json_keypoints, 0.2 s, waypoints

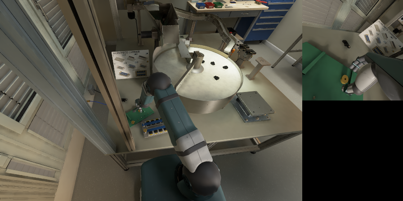R 617 217 55, 0 0 -100, 94 34 0, 53, tips 15 13 124, 24 80 125, 7 81 125. Base. Camera 15 167 919, 62 -5 -79, -8 -100 0
{"arm": {"points": [618.1, 217.1, 175.2, 583.3, 204.9, 55.4, 651.6, 229.4, 55.1], "thumb": [15.2, 13.1, 124.3], "index": [23.8, 80.5, 125.1], "middle": [6.8, 80.8, 125.4]}, "base": [0.0, 0.0, 0.000]}

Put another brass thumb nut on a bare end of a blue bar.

{"arm": {"points": [617.0, 216.4, 158.1, 587.4, 206.0, 38.2, 645.6, 226.7, 38.0], "thumb": [15.2, 19.1, 124.3], "index": [23.8, 75.5, 125.1], "middle": [6.8, 75.8, 125.4]}}
